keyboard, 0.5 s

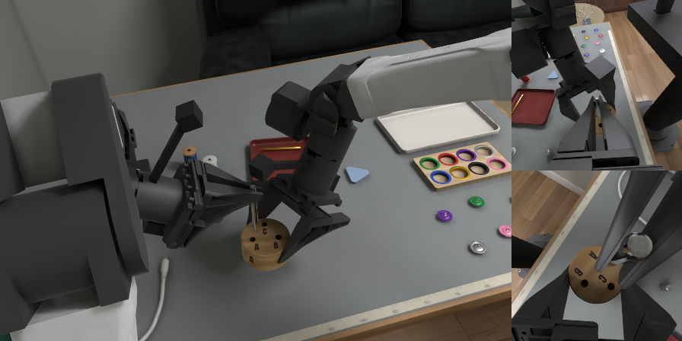R -14 532 438, -40 85 -34, -65 0 76, 69. L -28 427 431, 83 53 19, 21 2 -98, 7. Camera 1385, -4 67 74, 100 5 0

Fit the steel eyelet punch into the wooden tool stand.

R> x10 L> a5 f6 s1 x7
